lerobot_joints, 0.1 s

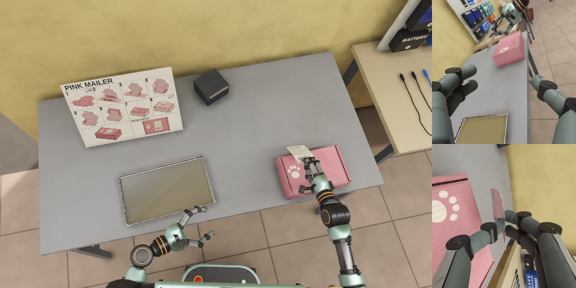R joints -14 29 110 40 -25 -5, 558 -297 970, 90 24 -35, 37 -3 93, 0, tips 0 -6 144, 12 7 146, -12 6 146. L joints -40 11 132 83 -53 -21, 322 69 1003, 51 -84 -21, -79 -35 -51, 72, tips 0 45 145, 12 -44 147, -12 -44 146. Torso joints 788. Base. Camera 127 37 2185, 38 0 -93, 3 -100 1
{"right_j1.pos": -14.1, "right_j2.pos": 29.2, "right_j3.pos": 110.1, "right_j4.pos": 40.1, "right_j5.pos": -24.8, "right_j6.pos": -5.2, "right_grip.pos": 0, "right_thumb_x.pos": 0.0, "right_thumb_y.pos": -5.6, "right_thumb_z.pos": 144.3, "right_index_x.pos": 11.5, "right_index_y.pos": 6.6, "right_index_z.pos": 145.9, "right_middle_x.pos": -11.5, "right_middle_y.pos": 6.2, "right_middle_z.pos": 146.0, "left_j1.pos": -40.5, "left_j2.pos": 11.3, "left_j3.pos": 131.6, "left_j4.pos": 82.7, "left_j5.pos": -52.5, "left_j6.pos": -21.5, "left_grip.pos": 57, "left_thumb_x.pos": 0.0, "left_thumb_y.pos": 45.1, "left_thumb_z.pos": 145.3, "left_index_x.pos": 11.5, "left_index_y.pos": -43.7, "left_index_z.pos": 146.7, "left_middle_x.pos": -11.5, "left_middle_y.pos": -43.7, "left_middle_z.pos": 146.4, "t1.pos": 788.2, "forward.pos": 0.0, "left.pos": 0.0, "turn_left.pos": 0.0}

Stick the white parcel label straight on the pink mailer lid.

{"right_j1.pos": -19.0, "right_j2.pos": 40.9, "right_j3.pos": 110.6, "right_j4.pos": 41.9, "right_j5.pos": -18.1, "right_j6.pos": -0.4, "right_grip.pos": 0, "right_thumb_x.pos": 0.0, "right_thumb_y.pos": 16.1, "right_thumb_z.pos": 131.4, "right_index_x.pos": 11.5, "right_index_y.pos": -13.3, "right_index_z.pos": 135.0, "right_middle_x.pos": -11.5, "right_middle_y.pos": -13.6, "right_middle_z.pos": 135.1, "left_j1.pos": -40.5, "left_j2.pos": 11.5, "left_j3.pos": 131.5, "left_j4.pos": 82.9, "left_j5.pos": -52.3, "left_j6.pos": -21.5, "left_grip.pos": 57, "left_thumb_x.pos": 0.0, "left_thumb_y.pos": 45.3, "left_thumb_z.pos": 145.3, "left_index_x.pos": 11.5, "left_index_y.pos": -43.5, "left_index_z.pos": 146.7, "left_middle_x.pos": -11.5, "left_middle_y.pos": -43.4, "left_middle_z.pos": 146.5, "t1.pos": 788.2, "forward.pos": 0.0, "left.pos": 0.0, "turn_left.pos": 0.0}
